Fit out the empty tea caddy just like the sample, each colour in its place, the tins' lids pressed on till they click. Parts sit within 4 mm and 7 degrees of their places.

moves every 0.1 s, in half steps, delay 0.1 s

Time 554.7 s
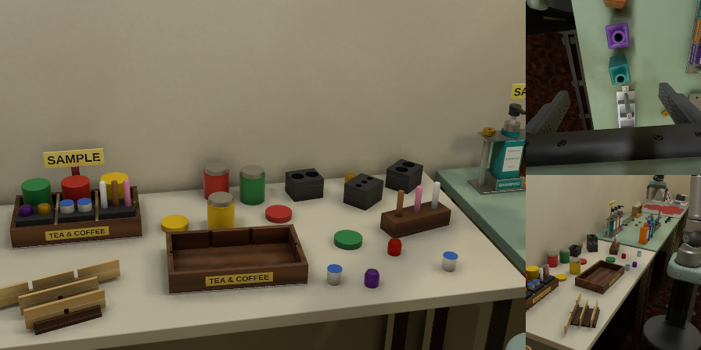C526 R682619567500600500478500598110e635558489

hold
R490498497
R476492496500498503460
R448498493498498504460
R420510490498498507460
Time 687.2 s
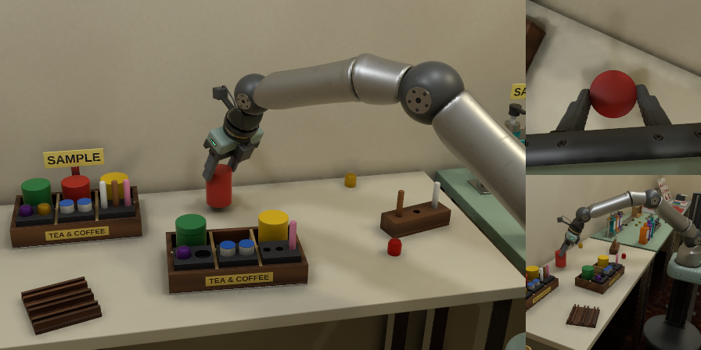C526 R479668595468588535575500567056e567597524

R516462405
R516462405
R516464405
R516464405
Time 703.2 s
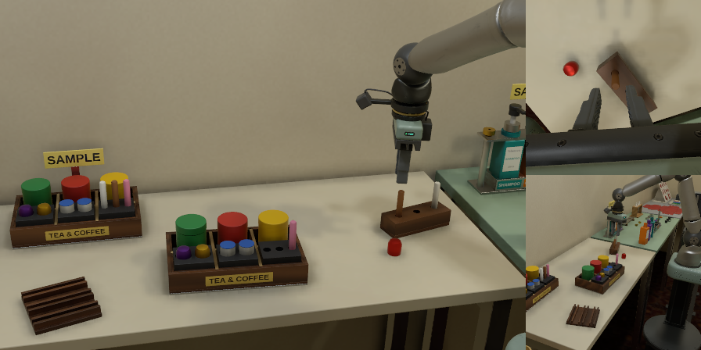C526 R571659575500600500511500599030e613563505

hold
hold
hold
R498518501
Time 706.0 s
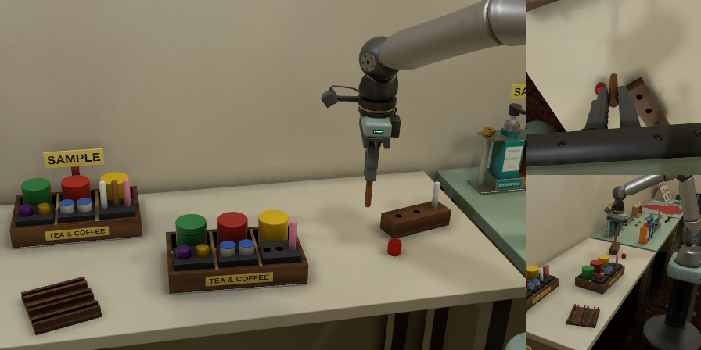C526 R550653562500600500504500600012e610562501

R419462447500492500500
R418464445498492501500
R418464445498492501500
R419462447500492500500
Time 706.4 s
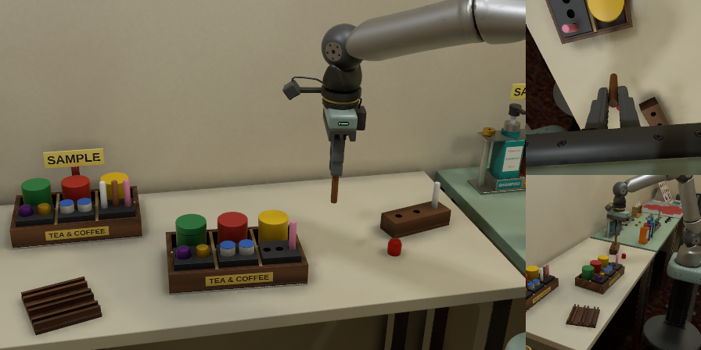C526 R532644550500600500498500600012e605563500

R419464447500494500500e466512509
R422470447500494500500e463516511
R434498455500492500500
R447530466500490500500
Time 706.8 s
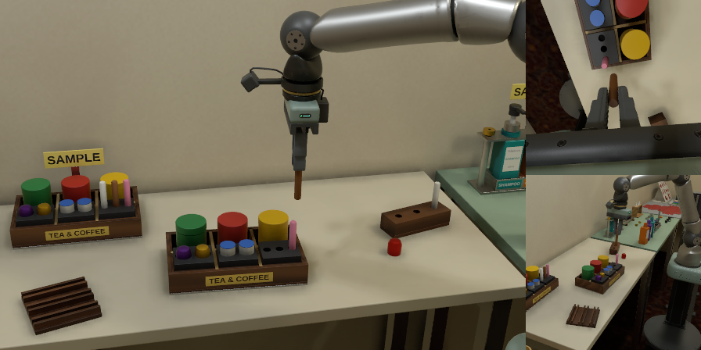C526 R515637538500600500492500600012e597565501

R469564481498490501500
R489586493498492501500
R500580500
R500558500501498502500
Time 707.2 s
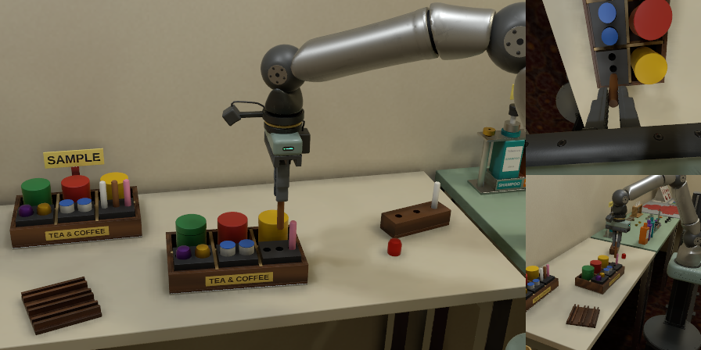C526 R509652534500600500486500599012e591569504

R500534500
R500514500
R500504500
hold
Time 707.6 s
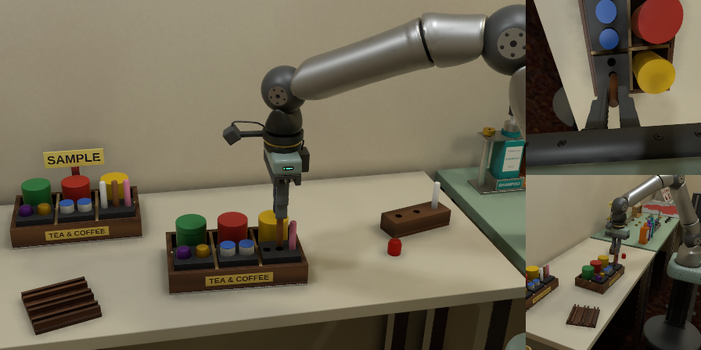C526 R509658534500600500485500599012e589570505

hold
hold
hold
R500504500
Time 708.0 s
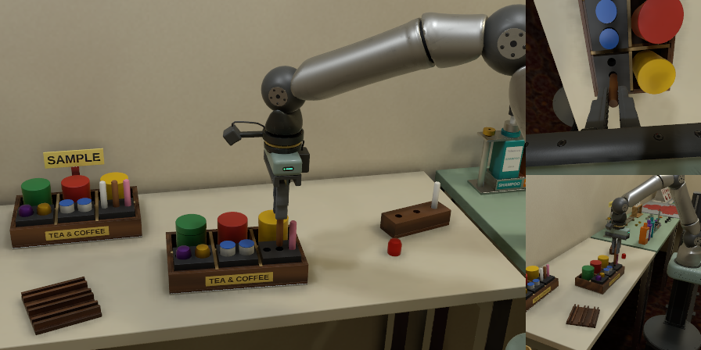C526 R509659534500600500486500599012e589570505

R499508498
R499510498499500498500
R500510500
R501510502
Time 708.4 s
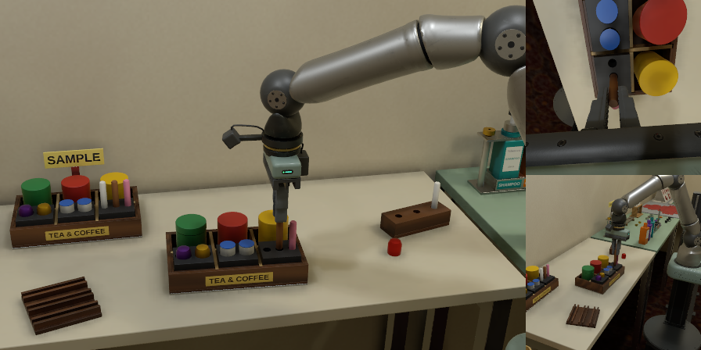C526 R509660534500600500486500599012e589570505

R502512499
R500512500
R500512500
R500510500
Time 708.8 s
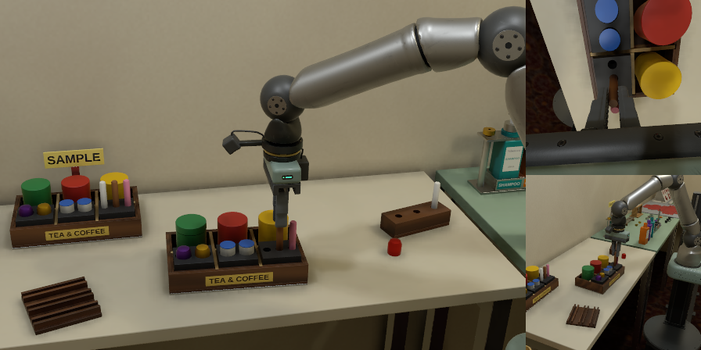C526 R509663534500600500486500599012e588571506

R500510500
R500512500
R500512500
R500510500
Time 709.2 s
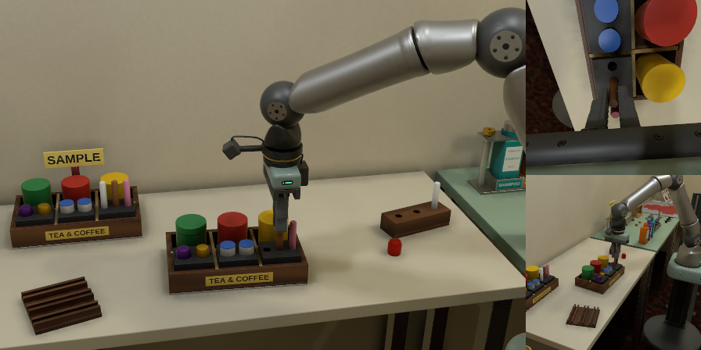C526 R509665534500600500486500599012e587571506

R500510500
R500512500
hold
hold
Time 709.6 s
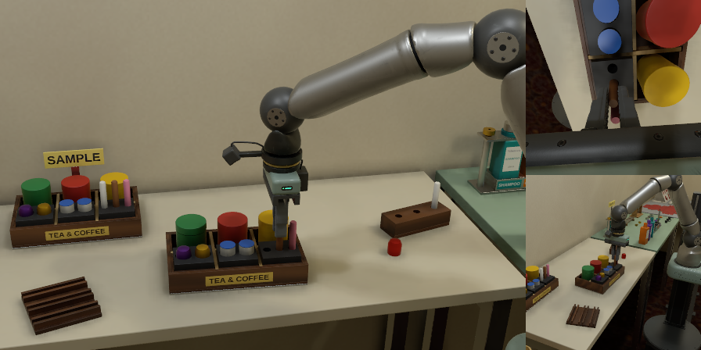C526 R509668534500600500486500599012e587572507

R500500500500500500509
hold
hold
hold
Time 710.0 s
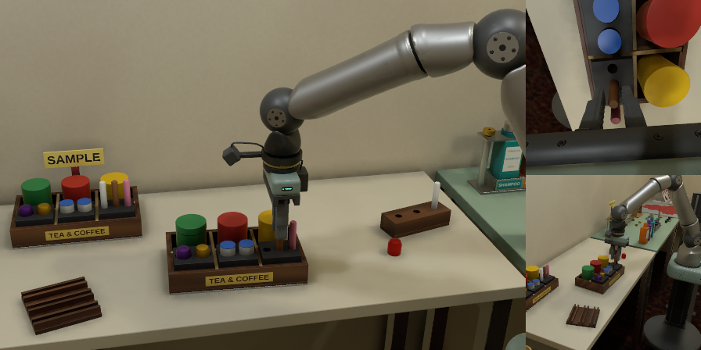C526 R509668534500600500486500599021e587572507

hold
hold
hold
hold
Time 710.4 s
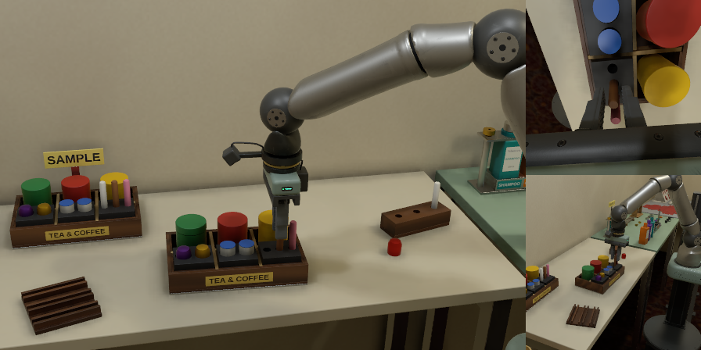C526 R509668534500600500486500599021e587572507

hold
hold
hold
hold
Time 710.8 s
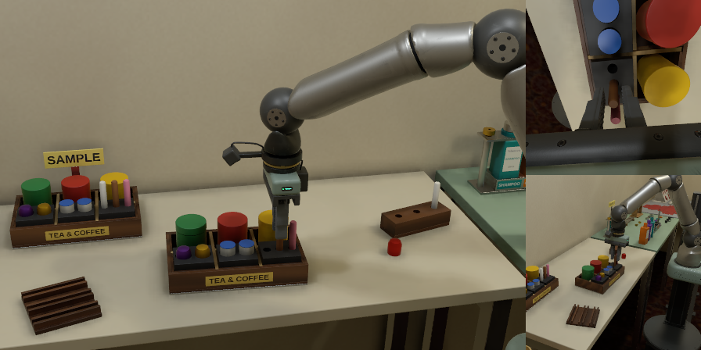C526 R509668534500600500486500599021e587572507

hold
hold
R501472502
R502444503
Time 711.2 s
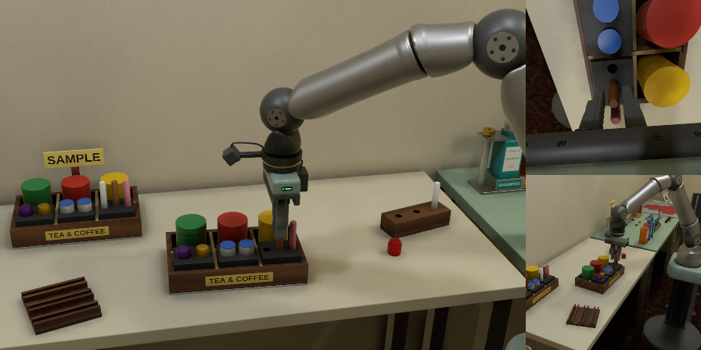C526 R509667534501600500486501599021e587572507

R520428512
R540432524500500500509
R565458540
R584490551
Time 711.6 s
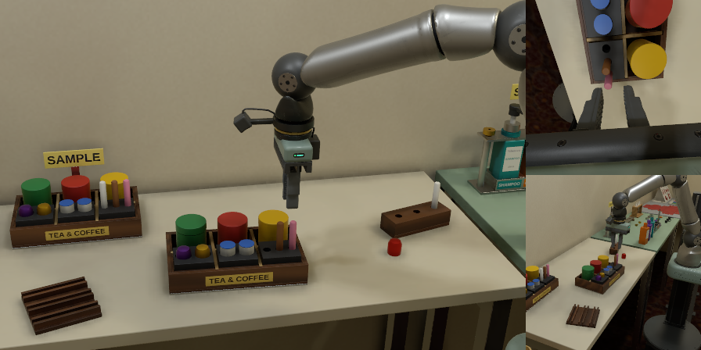C526 R515653538500600500485500599030e593568503

R592506557
R593508559
R592510557
R592510557
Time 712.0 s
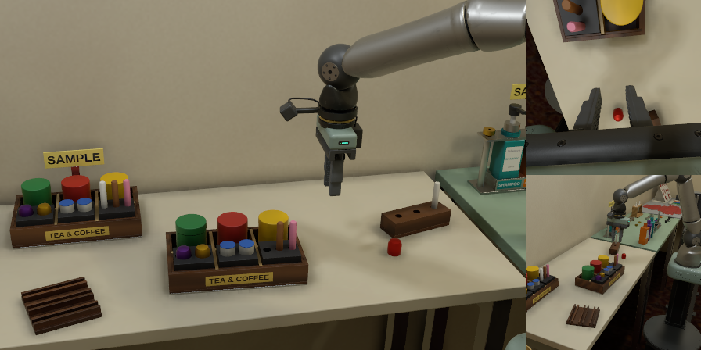C526 R536654551500600500485500599030e603564502

R592508557
R593510556e534494504
R593510556
R593510559
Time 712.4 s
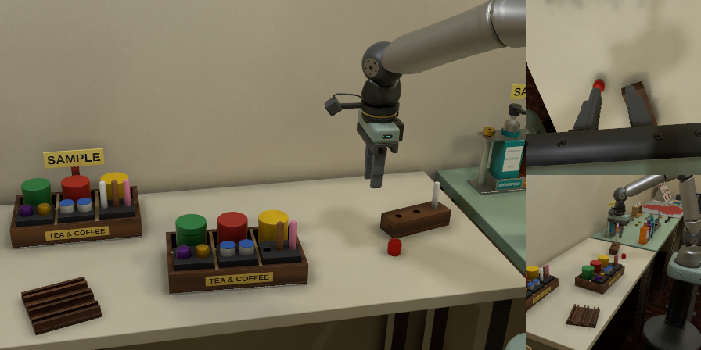C526 R556656563500600500485500599030e611562501

R592508557
R592508557
R592510557
R588510555
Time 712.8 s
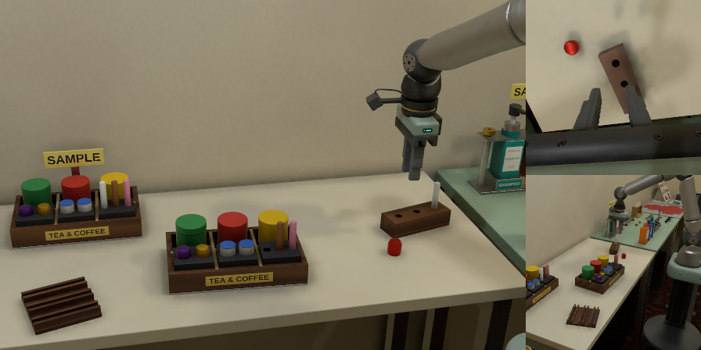C526 R577658576500600500485500599030e616562503

R572506545
R551504531
R525502516
R507502505
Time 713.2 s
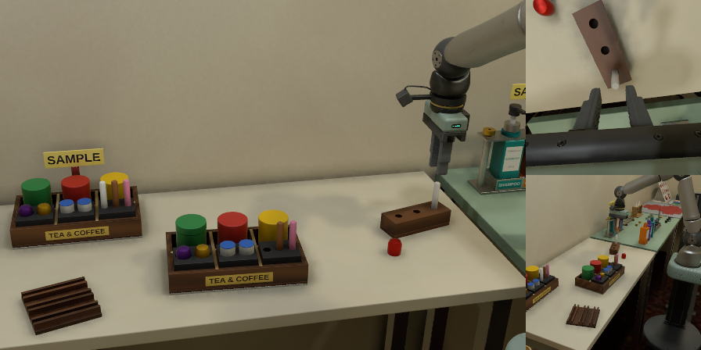C526 R591659585500600500485500599030e619563507

hold
R500500500
R500502500
R500518500
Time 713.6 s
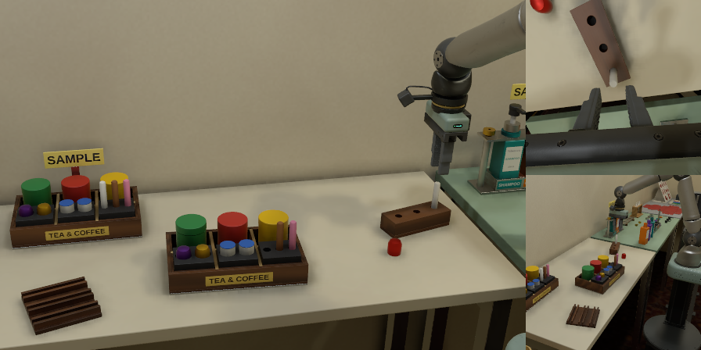C526 R591659585500600500485500599030e619563508

R500536500
R499546498
R499546498
R498538501
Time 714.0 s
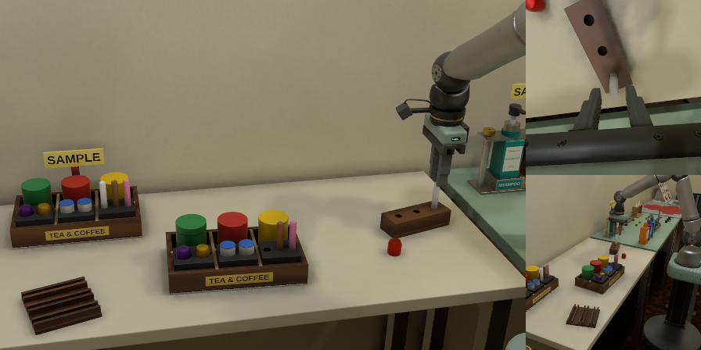C526 R591667585500600500485500599030e618564510

R500528500
R500514500
hold
hold
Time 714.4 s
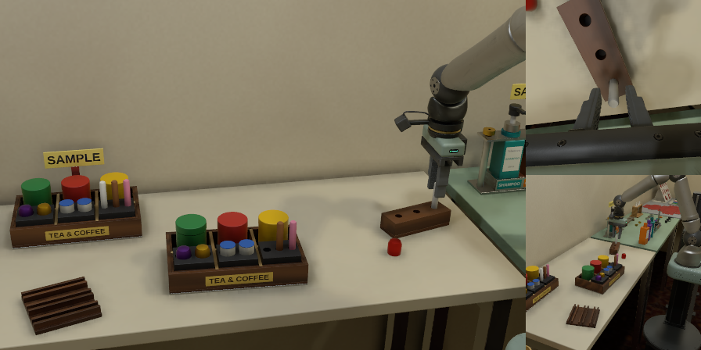C526 R591672585500600500485500599030e617565513

R500498500500500500480
hold
R500500500
hold
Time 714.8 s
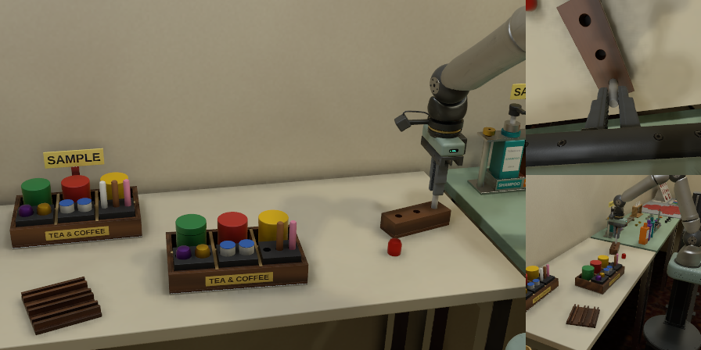C526 R591672585500600500485500599012e617565513

hold
hold
R500476500
R499452498
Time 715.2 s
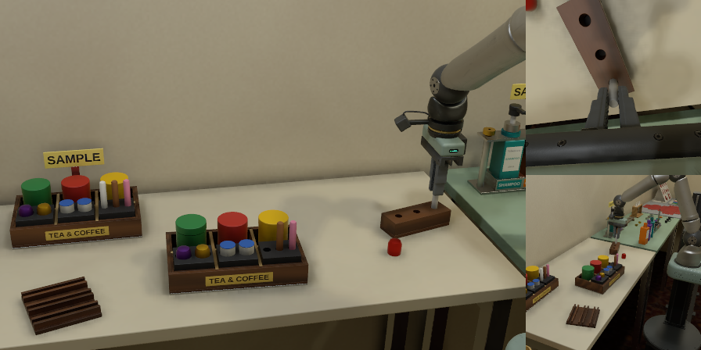C526 R591672585500600500485500599012e617565513

R489448493
R473456486
R447462468
R425466455e494490474
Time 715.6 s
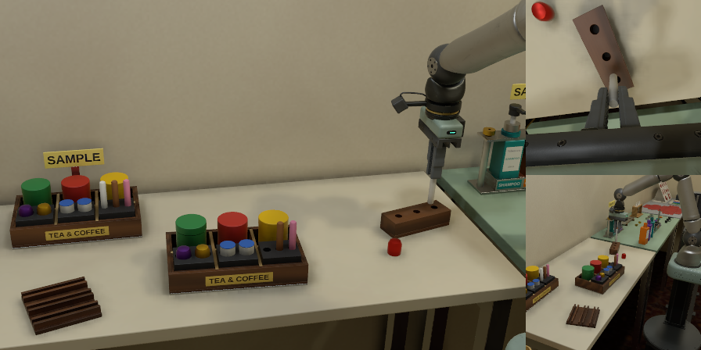C526 R587661583500600500486500599012e618563508

R413468449e491492476
R412468450e488496479
R409468447
R409468447
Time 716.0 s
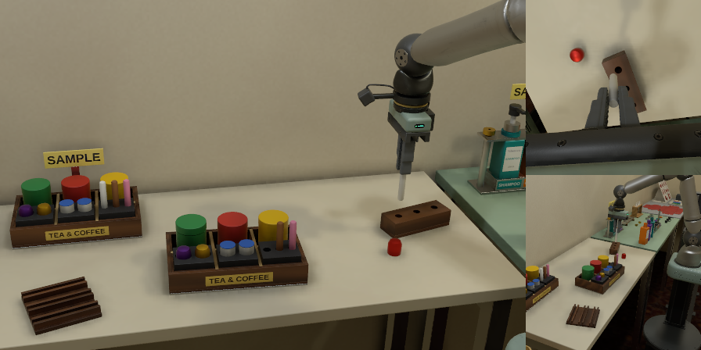C526 R567654571500600500485500599012e616562503

R409466447
R411468446
R411468446
R409468447
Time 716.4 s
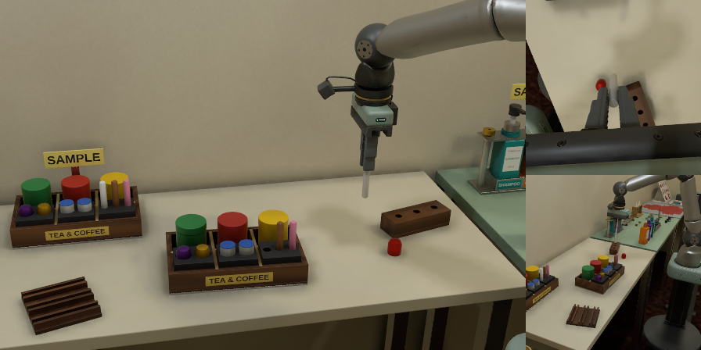C526 R548646559500600500486500599012e611562500

R410468449
R410468449
R410468449
R412470447
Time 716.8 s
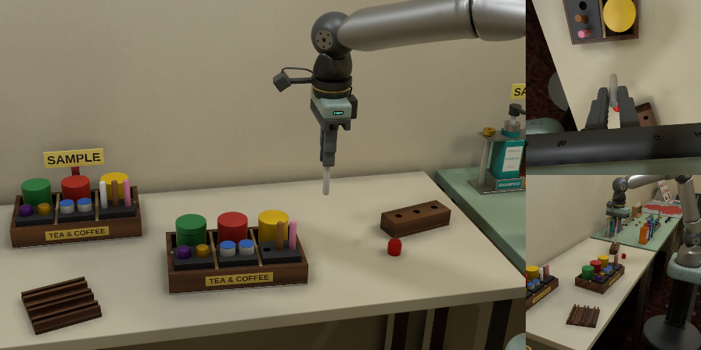C526 R527639548500600500485500599012e604563501

R411470446
R413478449
R429510459e456522515
R448546470
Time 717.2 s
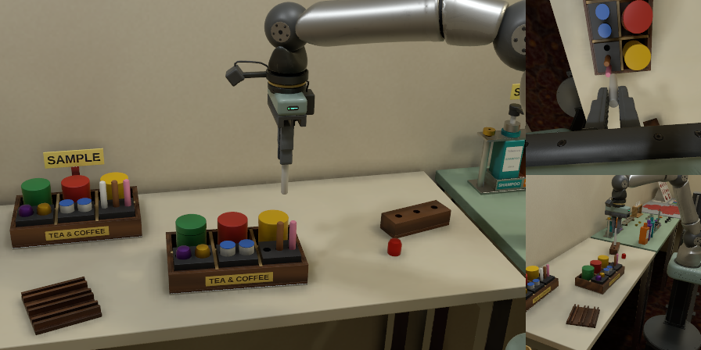C526 R508634536500600500485500599012e593567502

R473580486
R491596495
R501584502
R501564502
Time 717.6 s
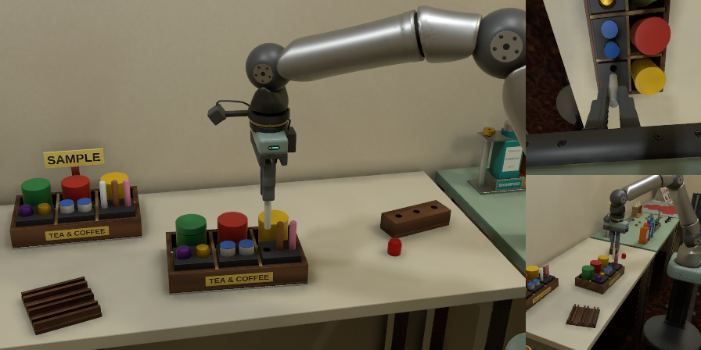C526 R503651533501600500485500599012e587571505

R500536500
R500516500
hold
hold
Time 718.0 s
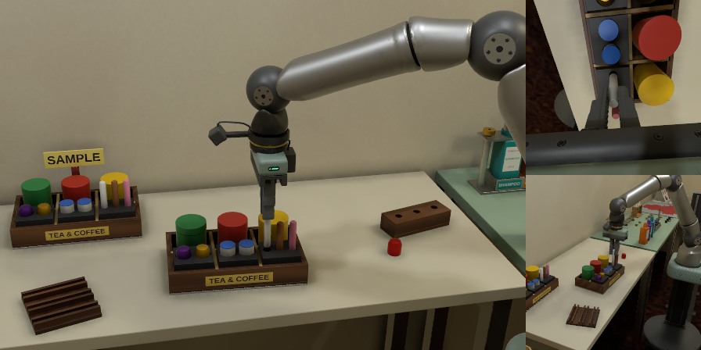C526 R503658533500600500485500599012e585573506

hold
R500500500
R500504500
R500508500
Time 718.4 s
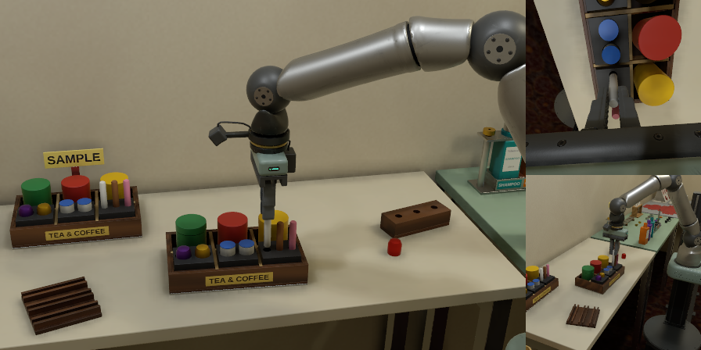C526 R503659533500600500485500599012e585573506

R500510500
R500510500
R500510500
R500512500
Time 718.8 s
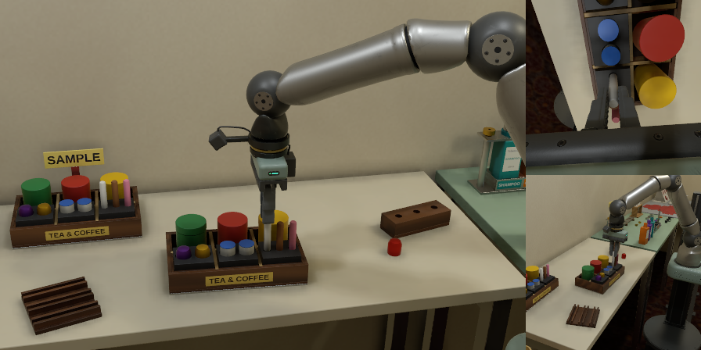C526 R503661533500600500485500599012e585573507

R499512498
R500510497
R502510499
R501510502
